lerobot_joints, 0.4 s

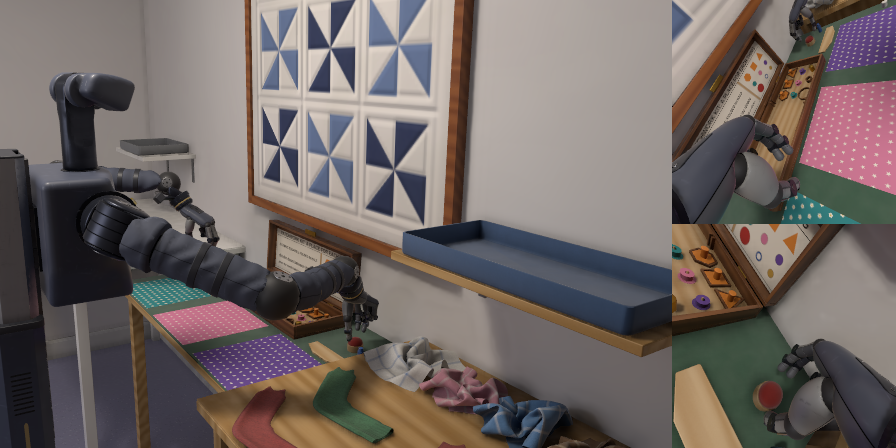R joints 62 37 -72 75 65 -48 6, 661 -179 54, 0 0 -100, 86 51 0, 54, tips 15 13 124, 24 81 125, 6 81 126, -10 41 66, -22 40 59. L joints 45 89 -50 115 101 -50 -24, 445 355 178, 0 0 -100, -72 70 0, 29, tips 14 -25 125, 24 -69 125, 7 -69 125, -10 -40 66, -21 -39 60. Torso joints 630. Base. Camera -215 -1473 705, 52 82 -23, 85 -53 1
{"right_j1.pos": 62.2, "right_j2.pos": 37.1, "right_j3.pos": -71.8, "right_j4.pos": 74.8, "right_j5.pos": 65.3, "right_j6.pos": -47.9, "right_j7.pos": 5.8, "right_grip.pos": 56, "right_thumb_x.pos": 15.1, "right_thumb_y.pos": 12.5, "right_thumb_z.pos": 124.4, "right_index_x.pos": 24.0, "right_index_y.pos": 81.3, "right_index_z.pos": 125.2, "right_middle_x.pos": 6.1, "right_middle_y.pos": 81.1, "right_middle_z.pos": 125.7, "right_ring_x.pos": -9.7, "right_ring_y.pos": 40.6, "right_ring_z.pos": 65.8, "right_little_x.pos": -21.5, "right_little_y.pos": 39.5, "right_little_z.pos": 59.5, "left_j1.pos": 44.7, "left_j2.pos": 89.3, "left_j3.pos": -50.4, "left_j4.pos": 115.1, "left_j5.pos": 101.5, "left_j6.pos": -50.1, "left_j7.pos": -24.1, "left_grip.pos": 30, "left_thumb_x.pos": 14.5, "left_thumb_y.pos": -24.8, "left_thumb_z.pos": 124.6, "left_index_x.pos": 24.2, "left_index_y.pos": -69.1, "left_index_z.pos": 125.1, "left_middle_x.pos": 6.7, "left_middle_y.pos": -69.1, "left_middle_z.pos": 125.4, "left_ring_x.pos": -9.9, "left_ring_y.pos": -40.0, "left_ring_z.pos": 65.8, "left_little_x.pos": -21.1, "left_little_y.pos": -38.8, "left_little_z.pos": 59.7, "t1.pos": 629.9, "forward.pos": 0.0, "left.pos": 0.0, "turn_left.pos": 0.0}

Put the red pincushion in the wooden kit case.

{"right_j1.pos": 60.9, "right_j2.pos": 36.0, "right_j3.pos": -71.9, "right_j4.pos": 72.6, "right_j5.pos": 65.0, "right_j6.pos": -46.1, "right_j7.pos": 4.7, "right_grip.pos": 56, "right_thumb_x.pos": 15.3, "right_thumb_y.pos": 12.7, "right_thumb_z.pos": 124.3, "right_index_x.pos": 24.0, "right_index_y.pos": 81.5, "right_index_z.pos": 125.2, "right_middle_x.pos": 6.0, "right_middle_y.pos": 81.2, "right_middle_z.pos": 125.6, "right_ring_x.pos": -9.7, "right_ring_y.pos": 40.6, "right_ring_z.pos": 65.8, "right_little_x.pos": -21.4, "right_little_y.pos": 39.5, "right_little_z.pos": 59.5, "left_j1.pos": 44.7, "left_j2.pos": 89.4, "left_j3.pos": -50.4, "left_j4.pos": 115.1, "left_j5.pos": 101.5, "left_j6.pos": -50.1, "left_j7.pos": -24.1, "left_grip.pos": 31, "left_thumb_x.pos": 14.6, "left_thumb_y.pos": -24.6, "left_thumb_z.pos": 124.6, "left_index_x.pos": 24.2, "left_index_y.pos": -69.1, "left_index_z.pos": 125.1, "left_middle_x.pos": 6.7, "left_middle_y.pos": -69.2, "left_middle_z.pos": 125.3, "left_ring_x.pos": -10.0, "left_ring_y.pos": -40.1, "left_ring_z.pos": 65.7, "left_little_x.pos": -20.9, "left_little_y.pos": -38.7, "left_little_z.pos": 59.8, "t1.pos": 629.9, "forward.pos": 0.0, "left.pos": 0.0, "turn_left.pos": 0.0}
